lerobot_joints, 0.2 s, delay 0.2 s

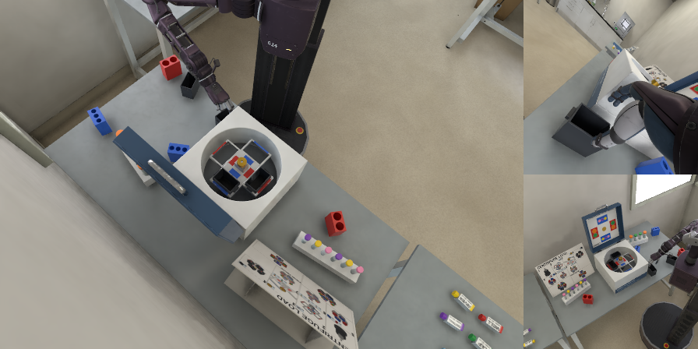R joints 83 80 -122 137 53 -15 7, 322 -141 855, 11 21 -97, 46 85 24, 65, tips 13 0 105, 20 78 105, 5 78 105, -8 34 55, -18 33 50. Torso joints 639. Base. Camera 997 127 1932, -39 -4 -92, -31 95 10
{"j1.pos": 83.1, "j2.pos": 80.2, "j3.pos": -121.8, "j4.pos": 136.8, "j5.pos": 53.1, "j6.pos": -15.0, "j7.pos": 7.1, "grip.pos": 80, "thumb_x.pos": 12.5, "thumb_y.pos": 0.5, "thumb_z.pos": 104.8, "index_x.pos": 20.1, "index_y.pos": 77.7, "index_z.pos": 105.3, "middle_x.pos": 5.2, "middle_y.pos": 77.8, "middle_z.pos": 105.3, "ring_x.pos": -8.0, "ring_y.pos": 33.5, "ring_z.pos": 55.2, "little_x.pos": -17.9, "little_y.pos": 33.2, "little_z.pos": 50.0, "t1.pos": 638.9, "forward.pos": 0.0, "left.pos": 0.0, "turn_left.pos": 0.0}

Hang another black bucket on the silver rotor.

{"j1.pos": 78.8, "j2.pos": 78.3, "j3.pos": -120.1, "j4.pos": 135.4, "j5.pos": 47.4, "j6.pos": -13.7, "j7.pos": 10.8, "grip.pos": 80, "thumb_x.pos": 12.6, "thumb_y.pos": 0.9, "thumb_z.pos": 104.8, "index_x.pos": 20.0, "index_y.pos": 77.9, "index_z.pos": 105.2, "middle_x.pos": 5.2, "middle_y.pos": 77.9, "middle_z.pos": 105.4, "ring_x.pos": -8.0, "ring_y.pos": 33.5, "ring_z.pos": 55.2, "little_x.pos": -17.8, "little_y.pos": 33.2, "little_z.pos": 50.1, "t1.pos": 638.9, "forward.pos": 0.1, "left.pos": -0.1, "turn_left.pos": 0.0}
